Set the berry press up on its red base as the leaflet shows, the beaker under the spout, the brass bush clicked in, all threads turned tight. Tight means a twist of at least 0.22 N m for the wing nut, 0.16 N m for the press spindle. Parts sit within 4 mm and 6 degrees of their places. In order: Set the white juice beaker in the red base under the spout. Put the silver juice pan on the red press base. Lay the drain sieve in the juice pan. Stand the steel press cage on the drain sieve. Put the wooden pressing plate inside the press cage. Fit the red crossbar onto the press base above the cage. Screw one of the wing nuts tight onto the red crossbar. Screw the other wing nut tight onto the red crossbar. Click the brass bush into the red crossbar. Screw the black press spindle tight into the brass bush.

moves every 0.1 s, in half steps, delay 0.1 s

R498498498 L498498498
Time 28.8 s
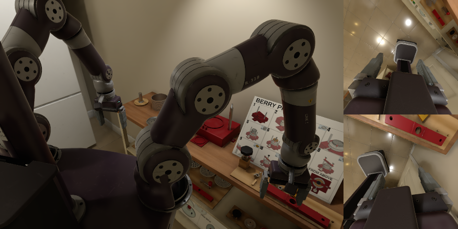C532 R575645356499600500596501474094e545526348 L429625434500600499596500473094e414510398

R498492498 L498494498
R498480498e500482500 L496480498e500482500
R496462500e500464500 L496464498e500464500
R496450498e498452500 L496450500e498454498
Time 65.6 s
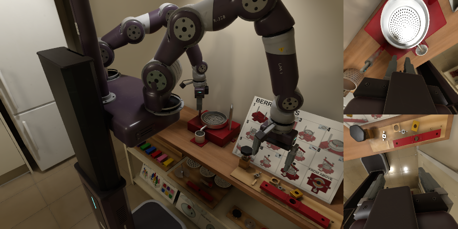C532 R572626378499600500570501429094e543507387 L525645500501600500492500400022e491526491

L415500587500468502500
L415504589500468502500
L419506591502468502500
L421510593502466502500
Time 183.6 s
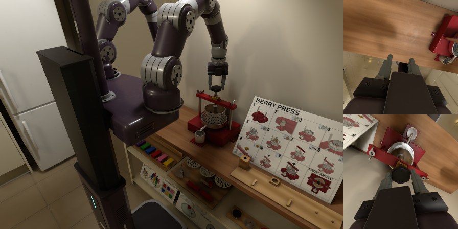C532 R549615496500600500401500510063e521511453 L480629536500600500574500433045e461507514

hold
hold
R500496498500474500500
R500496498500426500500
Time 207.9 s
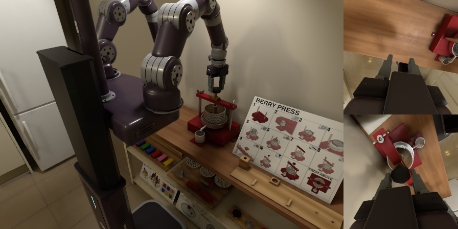C532 R549617496500600501409500459052e521512454 L480629536500600500574500433045e461507514

R498500498500500500497
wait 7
R500500498500504500500
R500500498500508500500
R498500498500512500500
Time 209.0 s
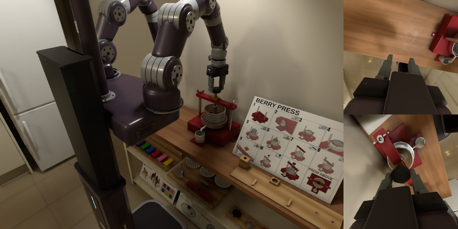C532 R549617496500600501408500460052e521512454 L480629536500600500574500433045e461507514

R498500498500514500500
R500500498500512500500
R500500496500510500500
hold
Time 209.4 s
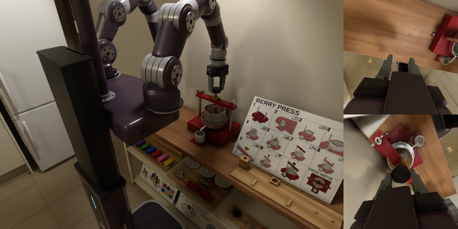C532 R549617496500600501406500467052e521512454 L480629536500600500574500433045e461507514

R498500498500506500500
R498500498500506500500
R498500498500506500500
R498498498500500500500
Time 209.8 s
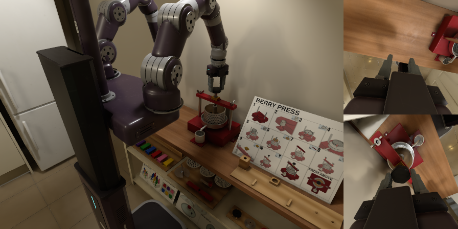C532 R549617496500600501405500470052e521512454 L480629536500600500574500433045e461507514

hold
hold
hold
hold
R498498498500500500511
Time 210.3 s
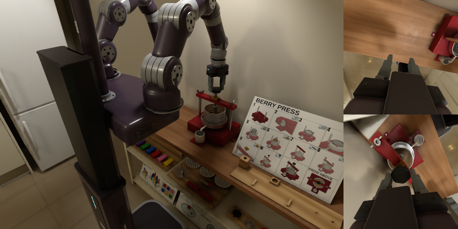C532 R549617496500600501404500470052e521512454 L480629536500600500574500433045e461507513

hold
hold
R500498498
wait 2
R500486498
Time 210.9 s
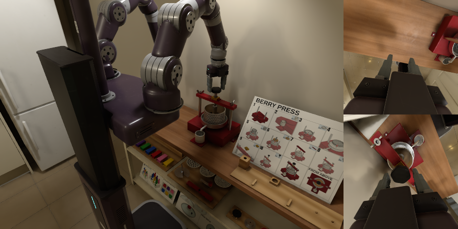C532 R549617496500600500404500470063e521512454 L480629536500600500574500433045e461507513

R498470496
R498460490
R496462480500500500507
R491474460
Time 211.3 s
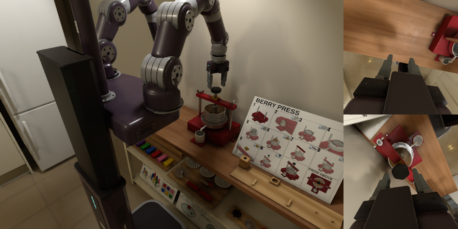C532 R548611495500600501405500470063e520509452 L480629536500600500574500433045e461507513

R487488436500500500508
R483496416
R481498404500500500508
R479498400
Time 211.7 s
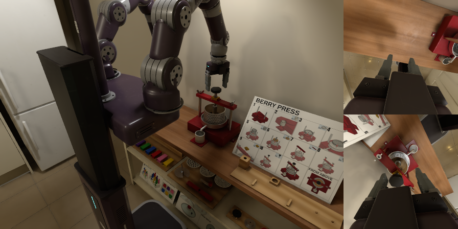C532 R545609481500600501405501470087e517502444 L480629536500600500574500433045e461507514

R479498400498500500505
R481498412
R485500426
R489500446
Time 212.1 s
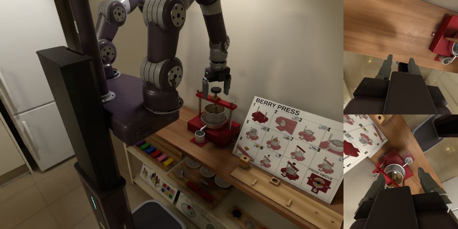C532 R541609461500600502404501470091e514495433 L480629536500600500574500433045e461507514

R491498464
R496498482
hold
R498500498
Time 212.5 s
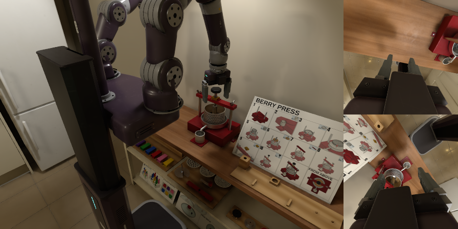C532 R540609455500600501405500470091e513493429 L480629536500600500574500433045e461507514

hold
hold
hold
hold
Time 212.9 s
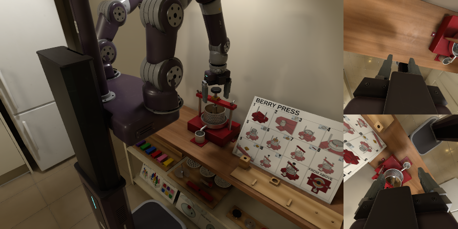C532 R540609455500600501404500470091e513493429 L480629536500600500574500433045e461507514

hold
hold
hold
hold
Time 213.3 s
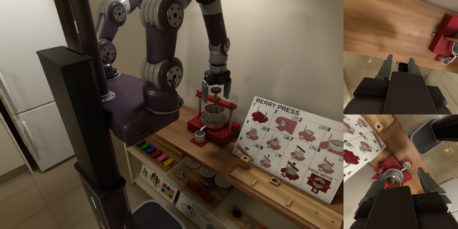C532 R540609455500600501405500470091e513493429 L480629536500600500574500433045e461507514

done
